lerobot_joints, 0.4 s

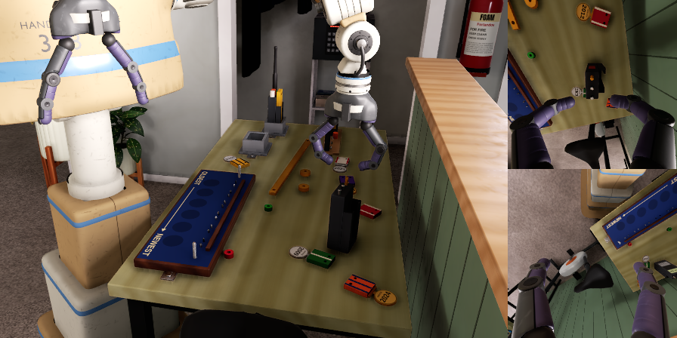R joints 131 10 -105 103 -73 37 93, 341 -108 333, 0 0 -100, 0 100 0, 126, tips 0 -74 146, 0 74 147. L joints 102 22 -119 64 -72 21 -24, 493 291 168, 1 0 -100, 92 40 0, 48, tips 0 33 131, 0 -32 131. Torso joints 617. Base. Camera 989 -369 533, -69 60 -42, 65 76 1
{"right_j1.pos": 130.8, "right_j2.pos": 10.0, "right_j3.pos": -104.8, "right_j4.pos": 103.3, "right_j5.pos": -73.3, "right_j6.pos": 36.9, "right_j7.pos": 93.5, "right_grip.pos": 100, "right_thumb_x.pos": 0.0, "right_thumb_y.pos": -74.4, "right_thumb_z.pos": 146.1, "right_index_x.pos": 0.0, "right_index_y.pos": 73.6, "right_index_z.pos": 146.7, "left_j1.pos": 102.5, "left_j2.pos": 21.6, "left_j3.pos": -119.1, "left_j4.pos": 63.7, "left_j5.pos": -72.3, "left_j6.pos": 20.6, "left_j7.pos": -23.7, "left_grip.pos": 38, "left_thumb_x.pos": 0.0, "left_thumb_y.pos": 32.6, "left_thumb_z.pos": 130.5, "left_index_x.pos": 0.0, "left_index_y.pos": -32.2, "left_index_z.pos": 131.0, "t1.pos": 617.2, "forward.pos": 0.0, "left.pos": 0.0, "turn_left.pos": 0.0}

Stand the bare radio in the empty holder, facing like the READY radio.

{"right_j1.pos": 130.8, "right_j2.pos": 10.0, "right_j3.pos": -104.9, "right_j4.pos": 103.2, "right_j5.pos": -73.3, "right_j6.pos": 36.9, "right_j7.pos": 93.4, "right_grip.pos": 100, "right_thumb_x.pos": 0.0, "right_thumb_y.pos": -74.4, "right_thumb_z.pos": 146.1, "right_index_x.pos": 0.0, "right_index_y.pos": 73.6, "right_index_z.pos": 146.8, "left_j1.pos": 99.6, "left_j2.pos": 20.7, "left_j3.pos": -120.1, "left_j4.pos": 61.7, "left_j5.pos": -70.2, "left_j6.pos": 20.1, "left_j7.pos": -25.3, "left_grip.pos": 38, "left_thumb_x.pos": 0.0, "left_thumb_y.pos": 32.3, "left_thumb_z.pos": 131.3, "left_index_x.pos": 0.0, "left_index_y.pos": -32.3, "left_index_z.pos": 130.9, "t1.pos": 617.2, "forward.pos": 0.0, "left.pos": 0.0, "turn_left.pos": 0.0}
